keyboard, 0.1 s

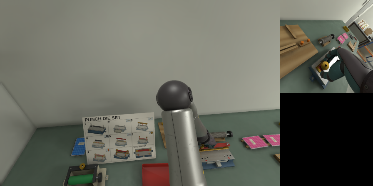R 375 743 444, -1 100 -2, 88 1 47, 36, tips 15 22 125, 23 73 126, 6 72 125, -10 41 63, -22 40 57. Base. Camera 845, 0 61 79, 100 0 0

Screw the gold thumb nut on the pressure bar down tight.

> a1 w1 q9 x1
